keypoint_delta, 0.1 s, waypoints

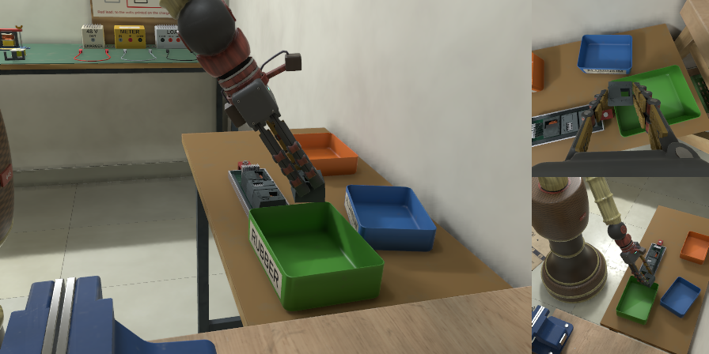R 74 321 769, 56 82 5, 8 1 -100, 51. Camera 451, 2 40 92, 100 -4 0

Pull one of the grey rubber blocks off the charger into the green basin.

R512503462488499509505498530
